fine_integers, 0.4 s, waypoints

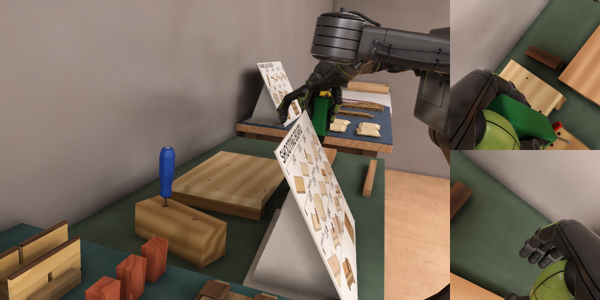R 436 -401 145, 0 -1 -100, 98 -22 0, 47, tips 15 15 124, 21 78 125, 4 78 125, -12 78 122, -28 80 109. L 347 -99 220, -2 0 -100, -86 52 1, 35, tips 16 -21 124, 18 -71 125, 4 -71 125, -12 -70 122, -28 -67 109. Base. Camera 414 1060 408, 17 -95 -26, -98 -19 7
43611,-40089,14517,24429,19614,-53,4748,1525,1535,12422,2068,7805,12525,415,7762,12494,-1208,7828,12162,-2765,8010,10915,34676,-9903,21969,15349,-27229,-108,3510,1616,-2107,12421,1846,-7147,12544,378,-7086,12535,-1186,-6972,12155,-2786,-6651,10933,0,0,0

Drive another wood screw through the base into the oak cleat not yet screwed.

43620,-40081,14524,24422,19609,-60,4780,1512,1549,12418,2066,7819,12527,417,7775,12498,-1210,7811,12159,-2757,8021,10872,34880,-9765,20877,15356,-27234,-111,2058,1756,-6908,10123,2043,-4172,11462,471,-5543,11905,-1067,-6093,11886,-2779,-6636,10931,-2,8,2
